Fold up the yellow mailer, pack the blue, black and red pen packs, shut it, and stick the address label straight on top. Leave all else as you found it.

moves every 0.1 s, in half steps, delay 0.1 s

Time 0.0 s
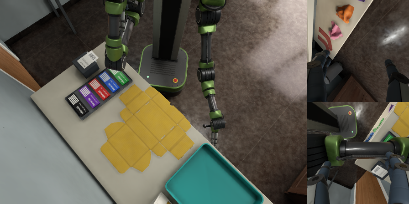C571 R466709445500600500487500401126t500425646i512574647m488574647e455730392 L621859311510588453515545588126t500575645i512426647m488426647e597793407

R499500503 L501498502
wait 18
R501496502 L498496501
R501492502e502496499 L498490501e499490498
R501484502e502490499 L498482501e499482498
R499476503e500480500 L501474502e499474498
R499468504e500472500 L501466502e501464497
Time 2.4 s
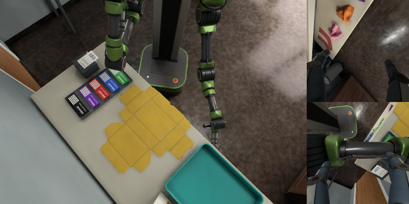C571 R466708445500600500487500401126t500425646i512574647m488574647e455729392 L621858311510588453515545588126t500575645i512426647m488426647e597792407

R499460503e500464500 L501458502e501456497
R499450503e500456500 L501448502e499448498
R499442503e500448500 L499440503e499444498
R499434503e502438499 L499434503e499442498
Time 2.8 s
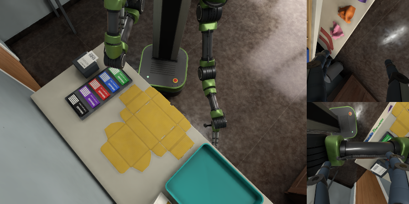C571 R466702445500600500487500401126t500425646i512574647m488574647e455723392 L621852311510588453515545588126t500575645i512426647m488426647e597786407

R501434504e502438499 L499432503e499442498
R501436502e502440499 L501434502e499442498
R501440502e502444499 L501438502e501442496
R499442503e500448500 L501442502e501442496
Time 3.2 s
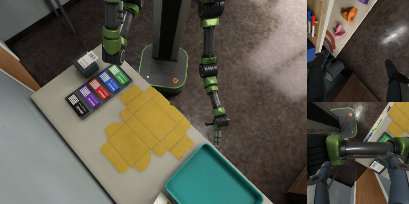C571 R466692445500600500487500401126t500425646i512574647m488574647e455713392 L621842311510588453516545588126t500575645i512426647m488426647e597777407

R499446503e500452500 L500446500e501442496
R499446503e500450500 L498444501e501444496
R499448503e500452500 L499446503e499444496
R499448503e502452499 L499446503e499442498
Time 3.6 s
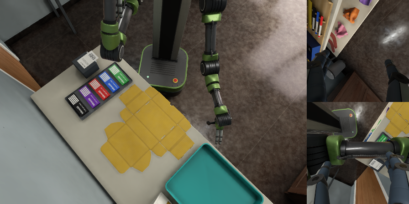C571 R466683445500600500487500401126t500425646i512574647m488574647e455704392 L621833311510588453515545588126t500575645i512426647m488426647e597769407

R499446503e502450499 L501444502e499440498
R501446504e502450499 L501444502e501440496
R501446504e502450499 L501444502e501440496
R501442504e502446499 L499440503e499440498
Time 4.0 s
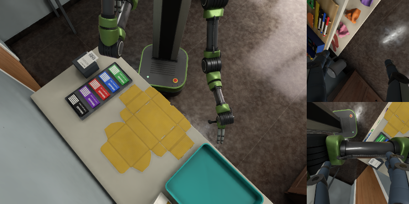C571 R466674445500600500487500401126t500425646i512574647m488574647e455696392 L621824311510588453515545588126t500575645i512426647m488426647e597760407

R499442503e500448500 L499440503e499440496
R499442503e500448500 L499440503e499440496
R499442503e500446500 L501440502e501440496
R499442503e500446500 L501440502e501440496
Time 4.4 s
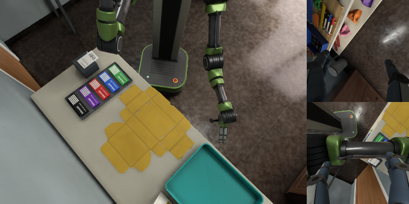C571 R466665445500600500487500401126t500425646i512574647m488574647e455687392 L621815311510588453515545588126t500575645i512426647m488426647e597751407

R499442503e500448500 L501442502e501440496
R499444503e500450500 L499444503e501440496
R499442503e502448499 L499440503e499440496
R501444502e502448499 L499440503e499440496
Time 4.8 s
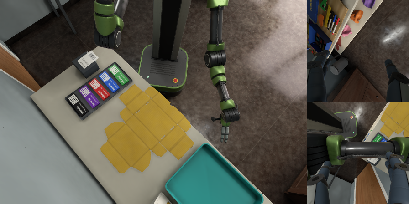C571 R466656445500600500487500401126t500425646i512574647m488574647e455678392 L621806311510588453515545588126t500575645i512426647m488426647e597742407

R501444504e502448499 L501442502e501440496
R501446504e502450499 L501444502e501440496
R499444504e500448500 L501444502e501440496
R499442503e500446500 L499440503e501440496
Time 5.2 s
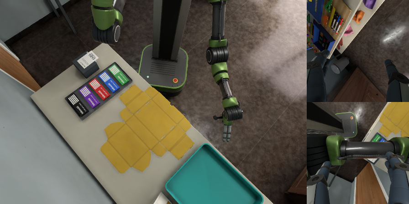C571 R466647445500600500487500401126t500425646i512574647m488574647e455669392 L621797311510588453515545588126t500575645i512426647m488426647e597733407

R499444503e500448500 L499442503e501440496
R499444503e500448500 L499442503e501440496
R499444503e500450500 L499442503e501440496
R499442503e500446500 L501440502e501440496
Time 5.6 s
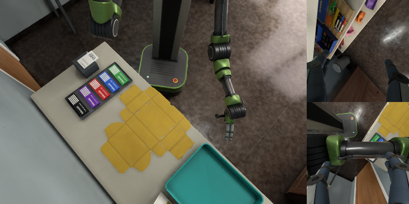C571 R466638445500600500487500401126t500425646i512574647m488574647e455660392 L621789311510588453515545588126t500575645i512426647m488426647e597724407

R499442503e500448500 L501442502e501440496
R499442504e502448499 L501442502e501440496
R499444504e502448499 L499442503e501440496
R499444504e502448499 L499442503e501440496
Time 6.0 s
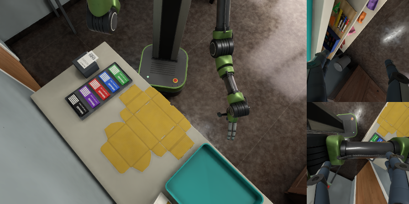C571 R466629445500600500487500401126t500425646i512574647m488574647e455651392 L621780311510588453515545588126t500575645i512426647m488426647e597715407

R501444502e502450499 L499442503e501440496
R501446502e502450499 L499444503e501440496
R501446502e502452499 L499444503e501440496
R499450503e500456500 L501448502e501440496
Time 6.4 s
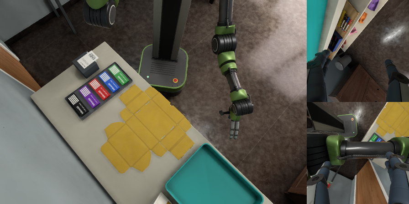C571 R466621445500600500487500401126t500425646i512574647m488574647e455642392 L621771311510588453515545588126t500575645i512426647m488426647e597707407

R499456504e501462502 L501454502e500440494
R499464504e501470502 L501462502e500448494
R499474504 L499472503e501462496
R499482503 L499480503e501476496
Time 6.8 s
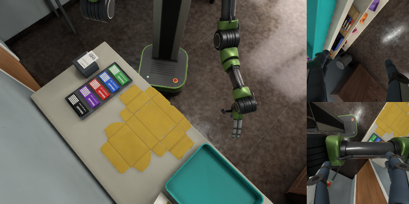C571 R466613445500600500487500401126t500425646i512574647m488574647e455635392 L621764311510588453515545588126t500575645i512426647m488426647e597698407

hold
hold
hold
hold
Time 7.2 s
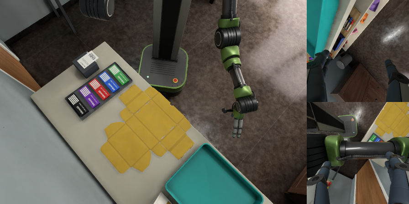C571 R466611444500600500487500401126t500425646i512574647m488574647e455633392 L621762311510588453515545588126t500575645i512426647m488426647e597695407

R476510497508492510500t500507500i500493500m500493500 L492494502495492504500t500492500i500508500m500508500
R453524492516482522500t500512500i500488500m500488500 L486492502492484507500t500488500i500512500m500512500
R436532483523474531500t500511500i500489500m500489500 L480490504489476510500t500489500i500511500m500511500
R431534476526472534500t500511499i500490499m500490499 L478490505489474510500t500489500i500511500m500511500
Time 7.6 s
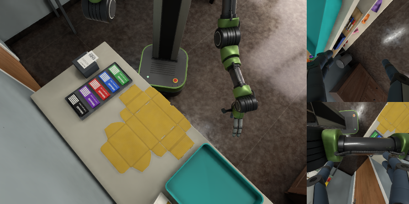C571 R462614444493600505492504400113t500434646i512564647m488564647e456636392 L620761311511587452510547587113t500566646i512436647m488436647e597696408

R433532469526470536500t500511500i500489500m500489500 L477490506489472512500t500489500i500511500m500511500
R436532466527470538500t500511500i500489500m500489500 L477490506489472512500t500489500i500511500m500511500
R439532461525470538500t500512500i500488500m500488500 L477488507490472514500t500489500i500511500m500511500
R443530455525470538500t500511497i500489497m500489497 L476486510490474514500t500489498i500511497m500511497
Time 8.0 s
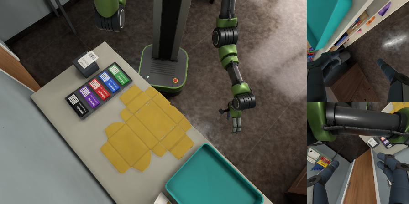C571 R450619439473595517506519402088t500447646i512552647m488552647e463651393 L616760311513584448494553585088t500553646i512448647m488448647e596699411

R447532448522470537500t500511493i500489493m500489493 L475488512490474514500t500489494i500511493m500511493
R450532443522470537500t500513486i500487486m500487486 L473490515492474513500t500488488i500512487m500512487
R454536437522470537500t500512487i500488487m500488487 L474492517492472515500t500488486i500512487m500512487
R458538434521468539500t500511491i500489491m500489491 L473492521494472515500t500489490i500511491m500511491
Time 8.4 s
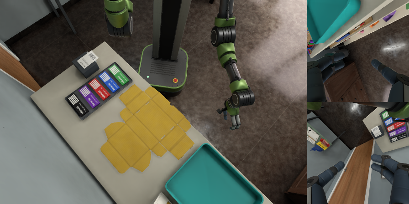C571 R442624430452585523516534407055t500463636i512535637m488535637e470666399 L612758313515583446478556580057t500538638i512464637m488464637e594702414

R463544430519468540500t500511496i500490496m500490496 L472492524495472516500t500489494i500511495m500511495
R466548427519466538500t500510499i500491499m500491499 L471494526497472516500t500490498i500509499m500509499
R468554426519466538500t500504497i500493498m500493498 L471494528497474516500t500494499i500506499m500506499
R470558426519466538500t500503500i500497500m500497500 L469496529497474518500t500498499i500502499m500502499
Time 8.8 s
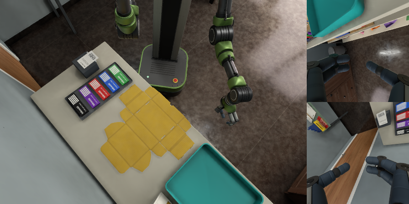C571 R435630419431569522522549416031t500476630i512523631m488523631e477682408 L608757316516583446461555573032t500525630i512476631m488476631e593705419

R470566426516466537500t500507497i500496498m500496498 L470494531499474517500t500492497i500506498m500506498
R470570428516466537500t500513494i500492497m500492497 L469494533500474519500t500497499i500502500m500502500
R470574432516466537500t500501500i500498500m500498500 L467494536502474518500t500493498i500505499m500505499
R469574437516466537500t500495503i500502502m500502502 L467496540502474518500t500503502i500499501m500499501
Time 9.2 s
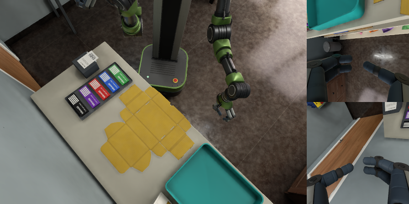C571 R430640406415551514525562425016t500485626i512517628m488517628e479697422 L603757321516584448445551566022t500520628i512480630m488480630e592708423

R469574443518464536500t500493504 L466496543502474518500i500498501m500498501
R468572447517464534500i500503501m500503501 L465498547504474518500
R467570450519462532500 L464498550506476519500
R467566452521462531500 L462498552506476519500
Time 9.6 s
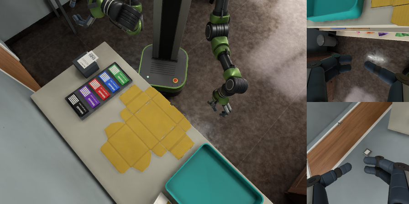C571 R425651396405533501525574437025t500478629i512521631m488521631e479709440 L598757328515586452432544558026t500522630i512479631m488479631e591711429

R470562453523462531500 L463498554509476520500
R473558454522460529500 L462500557509476520500
R476552453523460526500 L463502560511478520500
R482550451524460524500 L462502563512478519500
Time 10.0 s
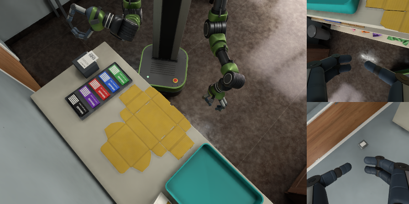C571 R420661388403517484523584452026t500478629i512521631m488521631e477716457 L592757336512590457420534550026t500523630i512479631m488479631e590714435

R488546449526460523500 L461502567512478519500
R492546450526458521500 L460500570515480520500
R498546448527458519500 L461502574515480520500
R504544448527456519500 L460502576517480520500
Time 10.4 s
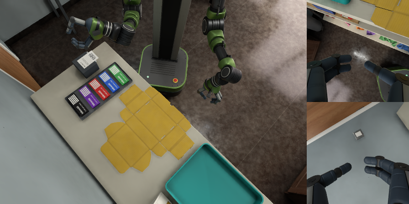C571 R418668379407509465521593469026t500478629i512521631m488521631e476719469 L585757347506593465412522542027t500523630i512479631m488479631e588716443

R512544448529458518500 L460502578517482520500
R517544448528456516500 L461500580518482517500
R523546448530458515500 L461498580518484517500
R528550451530458514500 L461496580520484517500
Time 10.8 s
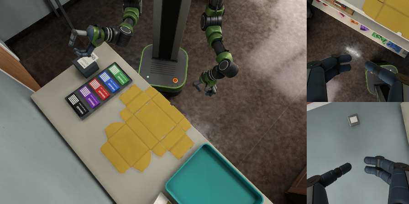C571 R420675370417508445517598489026t500478629i512521631m488521631e476720477 L579758359500597474406509534027t500523630i512479631m488479631e587718451

R533550452530458514500 L461492580521484519500
R536552455530458514500 L463490581521486519500
R541554457531456511500 L463490581520486517500
R545556462531458511500 L465488581522488516500
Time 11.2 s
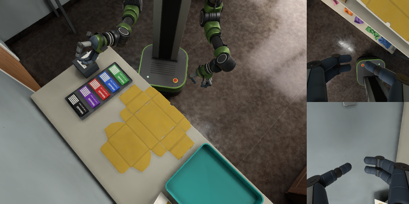C571 R425684361430512430509599508026t500478629i512521631m488521631e476720483 L572757372492598484403496526027t500523630i512479631m488479631e586719459

R548558466531458511500 L465486581522488516500
R551558469531458511500 L466486583522488516500
R554560472533458510500 L468488584521488514500
R556560478533458510500 L471488579521490512500
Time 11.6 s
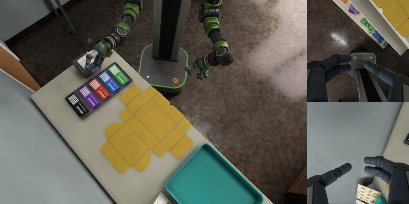C571 R433693355446522418499597526026t500478629i512521631m488521631e477720487 L566755385484599495403486518027t500523630i512479631m488479631e586720468

R560562483531458511500 L479490557516494510500
R559564487531458511500 L488494533
R561566493533458510500
R560566497533458510500
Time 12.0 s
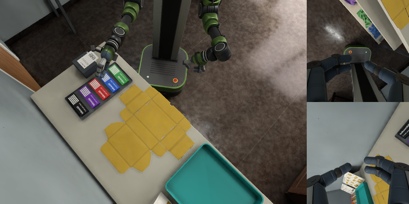C571 R443704352464534413486590541026t500478629i512521631m488521631e477720490 L563753393480598502403480513027t500523630i512479631m488479631e585720474

R561568506535458510500
R561568512533458510500
R561566518533458510500
R558566523533458510500
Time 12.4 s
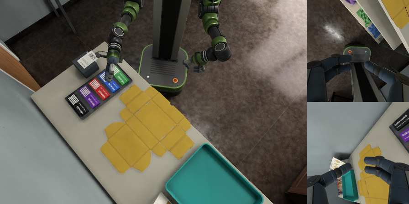C571 R453715352481548414470580551026t500478629i512521631m488521631e478720491 L563754394479598503403479513027t500523630i512479631m488479631e585720474

R555564528533458510500
R555564533533458510500
R554562537533458510500
R552560544533458510500
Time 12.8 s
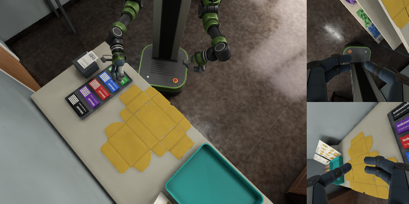C571 R462726356496562421453568556026t500478629i512521631m488521631e478719492 L563754394479598503403479513027t500523630i512479631m488479631e585720474

R548558550533458510500
R543558555533458510500
R540556559533458510500
R537552564533458510500
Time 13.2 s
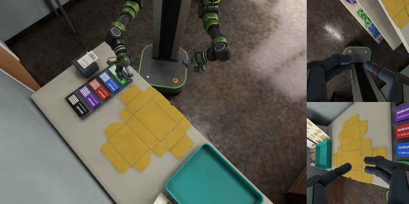C571 R470736364509575434436555554026t500478629i512521631m488521631e479719492 L563754394479598503403479513027t500523630i512479631m488479631e585720474

R534548567533458510500
R529546570532458508500
R524542574532458508500
R519540578532458508500
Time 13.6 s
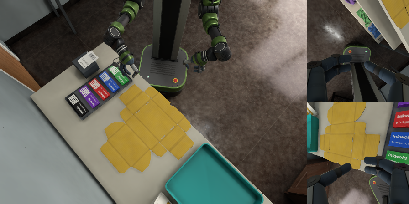C571 R476744375517585451422542546026t500478629i512521631m488521631e479719491 L563754394479598503403479513027t500523630i512479631m488479631e585720474

R516534581533458510500
R513532584533458510500
R507526586532458508500
R501522588532458508500
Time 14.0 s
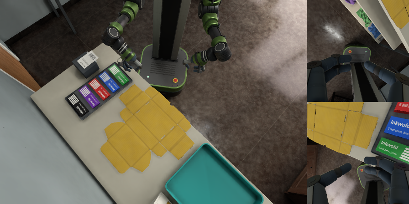C571 R478750388521593471411531533026t500478629i512521631m488521631e479720490 L563754394479598503403479513027t500523630i512479631m488479631e585720474

R497518587532458508500
R494514584532460508500
R495510563523470505500
hold
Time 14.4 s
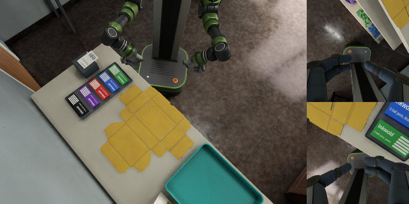C571 R478753402521597492404522517026t500478629i512521631m488521631e478720489 L563754394479598503403479513027t500523630i512479631m488479631e585720474

hold
R499498504503498501500
R501498502
hold
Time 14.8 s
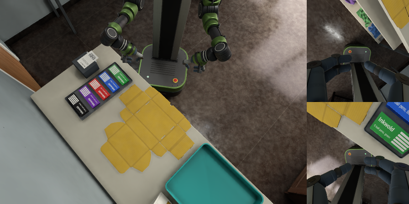C571 R478754405521598497403521513026t500478629i512521631m488521631e478720489 L563754394479598503403479513027t500523630i512479631m488479631e585720474

hold
hold
R501498504 L501498504
hold
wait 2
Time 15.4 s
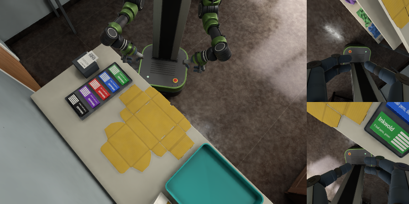C571 R478754405520598497403520513026t500478629i512521631m488521631e478720489 L563753394479598503403479513027t500523630i512479631m488479631e585720474

R501500502
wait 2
B501502498
B504507493
L501500502 B508516485
B512524477
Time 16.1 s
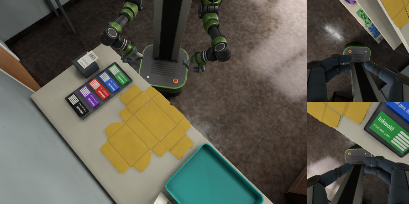C571 R478754405521598497403521514026t500478629i512521631m488521631e479720489 L563753393480598503403480514027t500523630i512479631m488479631e586720473

B517532469
B521539462
B525546455
B528551450
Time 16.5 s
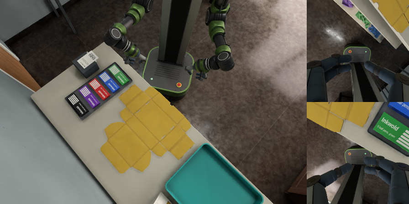C571 R483754401520598495405521523026t500478629i512521631m488521631e490720485 L566753381480598505405479524027t500523630i512479631m488479631e595720460

B531555446
B533558442
B534561440
B535562439
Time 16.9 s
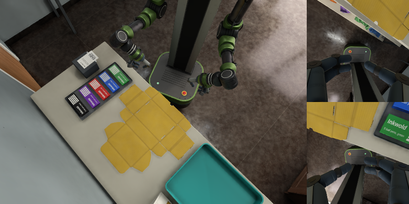C571 R489754394519598492410521539026t500478629i512521631m488521631e510720476 L568753360481598508410479539027t500523630i512479631m488479631e610720435

B535562439
B535561439
B533559441
B531556445
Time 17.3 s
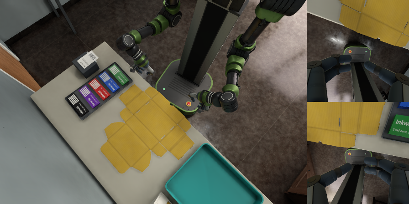C571 R495754384517598489418520554026t500478629i512521631m488521631e530720461 L567754337483598511419479554027t500523630i512479631m488479631e621720403

B528551450
B525546455
B522540460
B518533467
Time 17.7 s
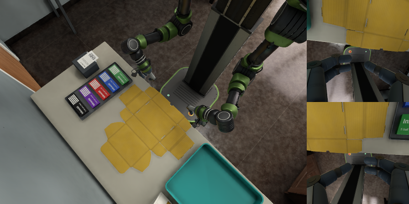C571 R499754376515598486427520565026t500478629i512521631m488521631e544720447 L563754319484598514427479565027t500523630i512479631m488479631e626720376

B514525475
B509518483
B504509491
hold
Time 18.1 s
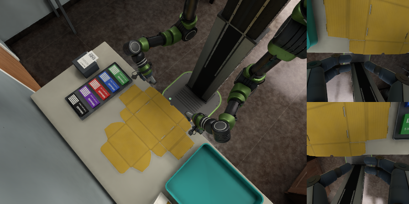C571 R500754372514598485432520570026t500478629i512521631m488521631e551720438 L559754310486598515432479570027t500523630i512479631m488479631e627720361

hold
hold
hold
hold
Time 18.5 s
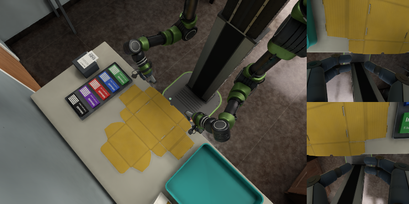C571 R499754373514598485432521570026t500478629i512521631m488521631e551720438 L559753312486598515432479570027t500523630i512479631m488479631e627720361

hold
hold
hold
hold
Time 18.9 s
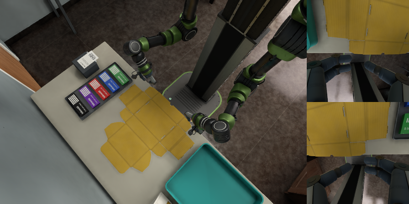C571 R499754372514598485432520570026t500478629i512521631m488521631e551720438 L559754311485598515432479570027t500523630i512479631m488479631e627720361

hold
hold
R502504499 L502506499
R502534499 L503534501
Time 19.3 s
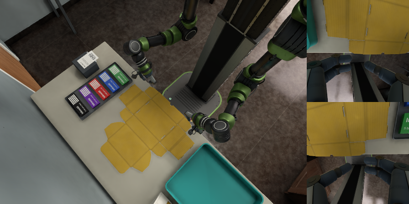C571 R499754373514598485432520570026t500478629i512521631m488521631e551720438 L559754311486598515432479570027t500523630i512479631m488479631e627720361

R500568500 L503568501
R500594500 L503594501500498500500
R499606498500498500500 L503606501
R499610498 L503610501
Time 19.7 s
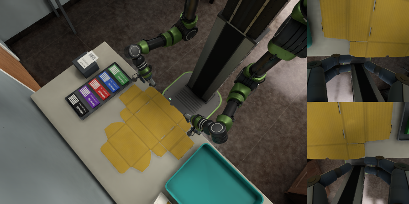C571 R499764372515598485432521570026t500478629i512521631m488521631e552720439 L559764311486598515432479570027t500523630i512479631m488479631e627720362

R499608498 L504608501
R501590497 L503592501
R502568499 L503568501
R502540499 L501540502
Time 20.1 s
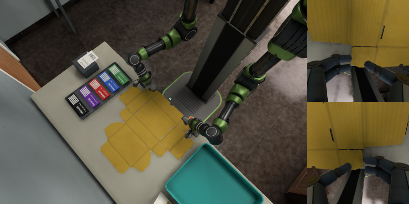C571 R499780372515598486431521569026t500478629i512521631m488521631e551720438 L559780311486598515431479570027t500523630i512479631m488479631e627720362

hold
hold
hold
hold
R503502501 L503504501
